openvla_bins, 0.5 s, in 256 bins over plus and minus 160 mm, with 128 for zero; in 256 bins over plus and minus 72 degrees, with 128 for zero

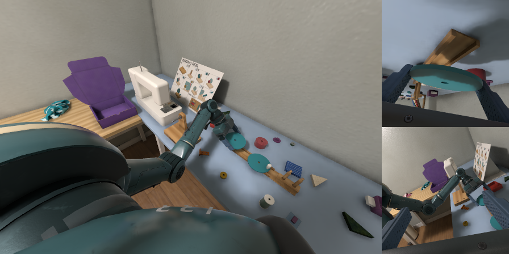R 394 91 171, -69 -44 58, 71 -25 66, 110. L 213 63 621, 64 73 26, 51 -65 57, 96. Base. Head 32 43. Camera 536, 0 -73 -68

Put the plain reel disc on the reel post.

128 128 128 128 128 128 255 41 86 115 178 150 127 200 128 128 128 128 128
